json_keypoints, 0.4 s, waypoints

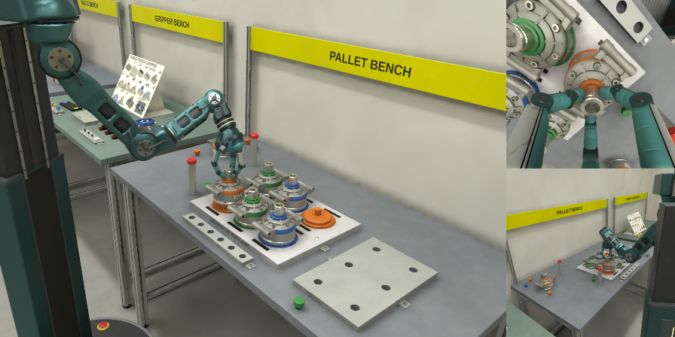R 435 315 121, 0 0 -100, -94 34 0, 24, tips 0 -18 152, 19 11 152, -18 10 152. Base. Camera 990 -950 764, -32 85 -41, 93 36 2
{"arm": {"points": [434.2, 314.8, 240.9, 455.3, 307.2, 121.0, 413.8, 322.1, 120.8], "thumb": [0.0, -18.2, 152.0], "index": [19.4, 11.2, 151.5], "middle": [-17.7, 10.2, 152.3]}, "base": [0.0, 0.0, 0.000]}

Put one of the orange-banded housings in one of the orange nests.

{"arm": {"points": [434.9, 310.9, 236.2, 448.6, 309.8, 116.1, 421.1, 319.4, 116.4], "thumb": [0.0, 9.8, 135.2], "index": [-14.0, -7.7, 127.1], "middle": [16.8, -10.3, 125.9]}}
